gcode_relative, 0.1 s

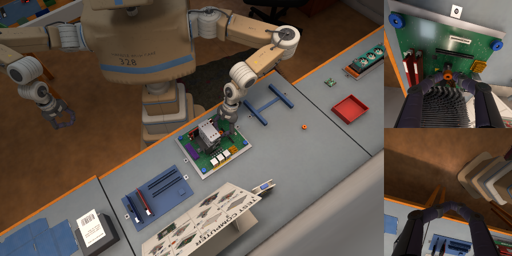R 309 -330 990, 0 0 -100, -71 70 0, 0, tips 0 -2 138, 0 6 144. L 355 293 878, 23 -24 -94, 71 71 0, 14, tips 0 16 146, 0 -15 146. Base. Camera 850 221 1866, -47 -5 -88, 6 99 -8

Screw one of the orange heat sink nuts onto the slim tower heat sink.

T1 M100 (thumb) 0.0 -5.2 4.1
T1 M100 (index) 0.0 7.3 7.0
T2 G91 G1 X0.0 Y0.2 Z-1.4 A0.0 B0.0 C0.0 S0.1
